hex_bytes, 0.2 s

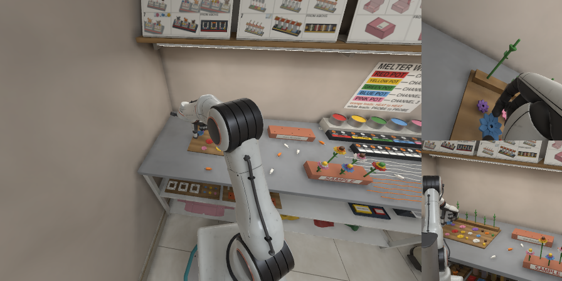R -69 638 701, 0 100 -1, 44 0 90, 23, tips 23 35 155, 24 95 156, 9 62 91, -14 59 81, -31 59 74. Base. Camera 688, 0 71 71, 100 0 0

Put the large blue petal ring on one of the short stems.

7AC93D73F8087FD651F0580080080080080080080080E7F48058137F17FC8077F4800800800
